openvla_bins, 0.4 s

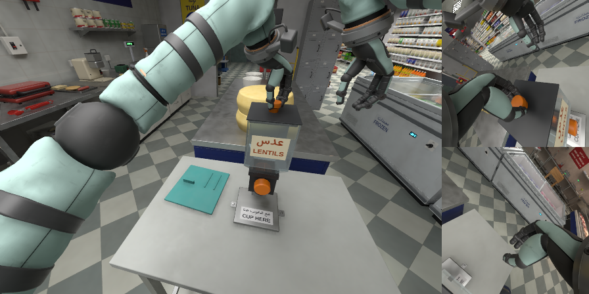R 273 -96 354, -18 80 58, 97 25 -5, 22, tips 13 22 104, 17 56 105, 3 56 105. L 128 -103 390, 4 84 54, -74 39 -55, 20, tips 12 -22 104, 19 -54 105, 4 -56 105. Base. Head 3 23. Camera 534, -1 -83 -56

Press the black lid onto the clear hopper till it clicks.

128 128 128 128 128 128 72 128 128 128 128 128 128 128 128 128 128 135 132 128 128 128 17 129 127 127 128 127 129 128 128 128 128 128 128 128 128
